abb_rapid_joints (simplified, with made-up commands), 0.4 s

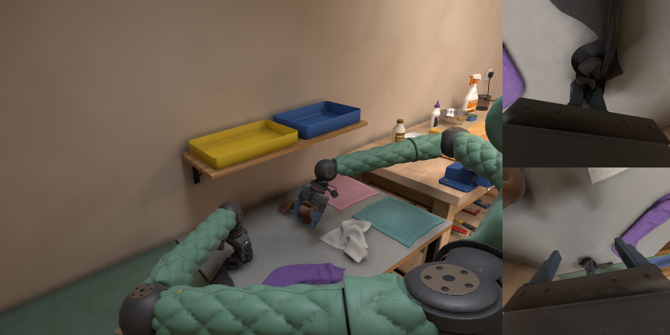R joints 81 46 -93 109 93 -55 -26, 740 -72 104, 5 50 -87, -100 9 0, 100. L joints 76 45 -91 98 83 -74 -29, 794 198 23, 0 -14 -99, 99 13 -2, 11. Torso joints 649. Camera -49 678 856, 75 -50 -43, -57 -82 -6
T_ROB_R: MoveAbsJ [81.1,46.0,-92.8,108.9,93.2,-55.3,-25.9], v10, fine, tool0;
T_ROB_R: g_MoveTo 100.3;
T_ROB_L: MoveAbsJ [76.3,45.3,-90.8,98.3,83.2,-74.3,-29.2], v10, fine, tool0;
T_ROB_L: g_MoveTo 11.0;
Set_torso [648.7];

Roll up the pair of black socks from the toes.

T_ROB_R: MoveAbsJ [81.2,46.0,-92.7,109.0,93.3,-55.3,-26.0], v10, fine, tool0;
T_ROB_L: MoveAbsJ [77.2,45.0,-91.7,98.4,83.8,-74.1,-47.5], v10, fine, tool0;
T_ROB_L: g_MoveTo 6.6;
Set_torso [647.4];
